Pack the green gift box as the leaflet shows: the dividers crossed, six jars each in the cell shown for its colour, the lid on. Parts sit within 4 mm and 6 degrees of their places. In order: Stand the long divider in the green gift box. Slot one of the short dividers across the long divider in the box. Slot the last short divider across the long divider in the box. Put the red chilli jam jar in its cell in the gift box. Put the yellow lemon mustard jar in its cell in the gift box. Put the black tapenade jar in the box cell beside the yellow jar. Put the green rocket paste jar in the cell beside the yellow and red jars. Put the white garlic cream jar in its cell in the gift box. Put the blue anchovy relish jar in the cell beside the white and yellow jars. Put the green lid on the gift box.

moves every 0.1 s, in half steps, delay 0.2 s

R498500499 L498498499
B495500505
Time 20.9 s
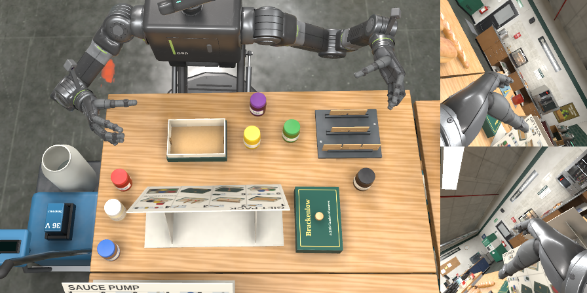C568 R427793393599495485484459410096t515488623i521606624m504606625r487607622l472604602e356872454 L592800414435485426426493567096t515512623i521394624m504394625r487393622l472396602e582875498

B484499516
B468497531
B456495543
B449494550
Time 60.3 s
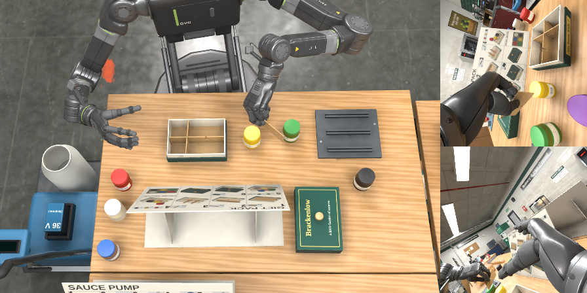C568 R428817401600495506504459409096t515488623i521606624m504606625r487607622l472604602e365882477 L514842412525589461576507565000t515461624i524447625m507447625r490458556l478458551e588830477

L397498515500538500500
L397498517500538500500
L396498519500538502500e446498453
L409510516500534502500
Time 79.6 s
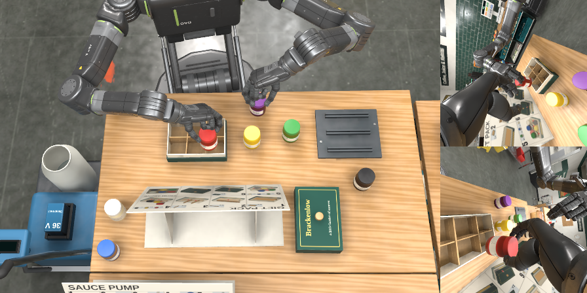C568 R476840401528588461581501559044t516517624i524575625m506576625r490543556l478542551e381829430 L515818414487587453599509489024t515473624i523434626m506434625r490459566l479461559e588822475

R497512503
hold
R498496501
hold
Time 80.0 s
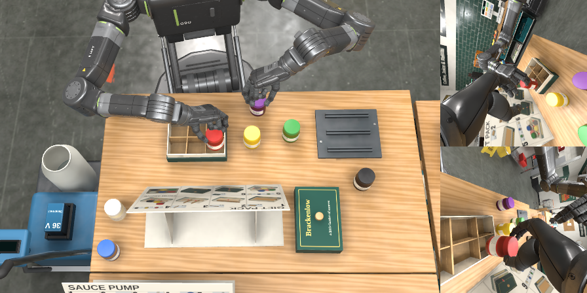C568 R481845403530588463577501563044t516517624i524575625m506576625r490543556l478542551e384830429 L515817415487587453599509489024t515473624i523434626m506434625r490459566l479461559e588822475

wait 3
R498496501
hold
hold
R495504503502498500500
R495514503
R498518501502500500500
R500518502
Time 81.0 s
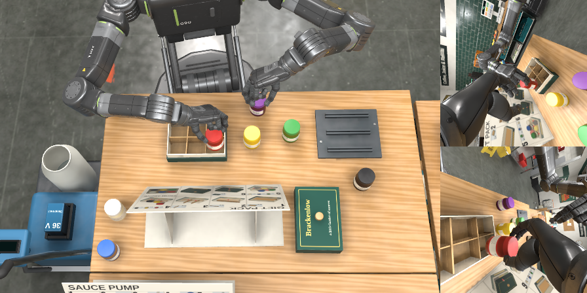C568 R481845403530588463577500564044t516517624i524575625m506576625r490543556l478542551e384831429 L515817415487587453599509489024t515473624i523434626m506434625r490459566l479461559e588822475

R500520502
R498524501
R498530501
R497534503
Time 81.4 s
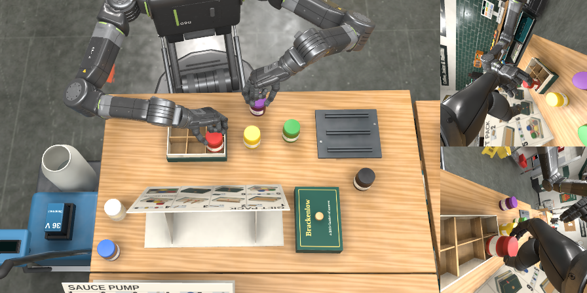C568 R480849403530589464577500564044t516517624i524575625m506576625r490543556l478542551e384833430 L515818414487587453599509489024t515473624i523434626m506434625r490459566l479461559e588822475

R499534504
R500532502
R500522502
R498514501
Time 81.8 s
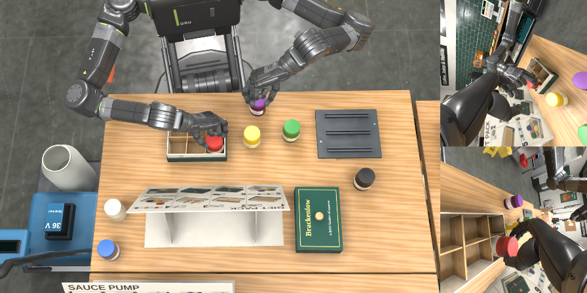C568 R480857403530589464577500564044t516517624i524575625m506576625r490543556l478542551e383837431 L515817414487587453599509489024t515473624i523434626m506434625r490459566l479461559e588822475

R498504501
hold
hold
R500498502t500518497i499491499m500491498 Lt500503500i501496500m500496500
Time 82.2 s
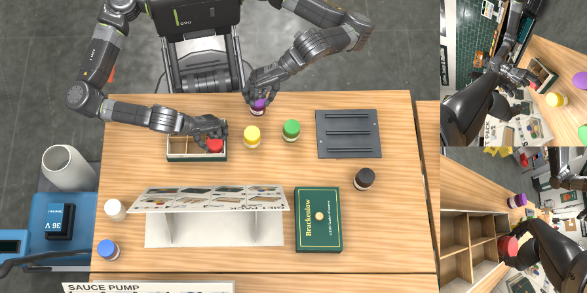C568 R480860403530588464577500564044t516517624i524575625m506576625r490543556l478542551e382839431 L515817414487587453599509489024t515473624i523434626m506434625r490459566l479461559e588822475

Rt500506499i500497499m500497499 Lt500509500i501491500m500491500
R500496502t500499500i500501500m500501500 Lt500514500i500486500m500486500
R500492502t500499500m500501500 L498500501t500515500i500486500m500486500
R500476502t500499500i500502500m500502500 L496512501
R496456501t500498500i500502500m500502500 L492530498500498498500
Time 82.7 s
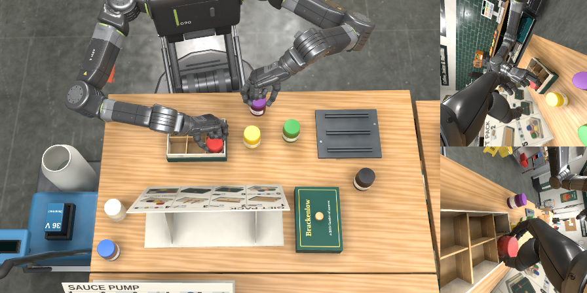C568 R480860403530588464577500564045t515516624i525576625m506576626r490543556l478542551e382839431 L515818415487587453599509489036t515478624i524428626m506427625r490459566l479461559e588823475

R483434496500506500500t500495500i500505500m500506500r500499501l500499501e491462494 L489556495501498494500
R464426487500512500500t500495500i499506500m500506500r500499502 L483576494500496492500
R434434475498520500500r500498506l500499504 L480592491501496490500
R411454467498526500500r500499504l501498506 L480594491501496490500e500532506
